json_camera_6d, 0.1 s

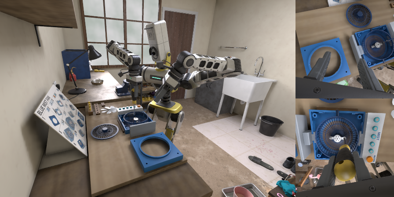R -87 -28 888, -3 93 36, -63 -30 71, 32. L 45 -6 661, -56 75 34, 9 -36 93, 56. Base. Camera 514, 3 -93 -36
{"right": {"position": [-0.087, -0.028, 0.888], "rotation": [-0.773, 0.206, -0.599, -0.633, -0.302, 0.713], "gripper": 0.032}, "left": {"position": [0.045, -0.006, 0.661], "rotation": [-0.822, -0.554, -0.132, 0.091, -0.356, 0.930], "gripper": 0.056}, "base": [0.000, 0.000, 0.000]}

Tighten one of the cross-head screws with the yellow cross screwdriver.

{"right": {"position": [-0.086, -0.028, 0.888], "rotation": [-0.377, 0.323, -0.868, -0.926, -0.164, 0.341], "gripper": 0.000}, "left": {"position": [0.045, -0.006, 0.661], "rotation": [-0.822, -0.554, -0.132, 0.091, -0.356, 0.930], "gripper": 0.056}, "base": [0.000, 0.000, 0.000]}
